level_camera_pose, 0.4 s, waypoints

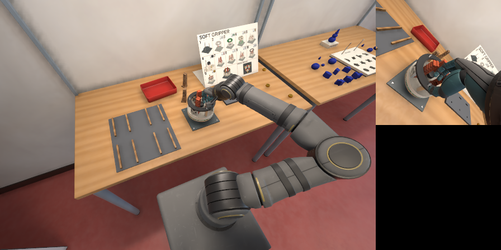R 90 516 501, -1 100 5, -40 -5 92, 27, tips 12 20 104, 20 59 105, 5 60 106. Base. Camera 662, 0 80 59, 100 0 0
R522629375499600505460495592027t500500500i500500500m500500500 B500500500

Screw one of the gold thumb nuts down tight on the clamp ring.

R525614376499600504454496589027t500499500m500499500 B500499500
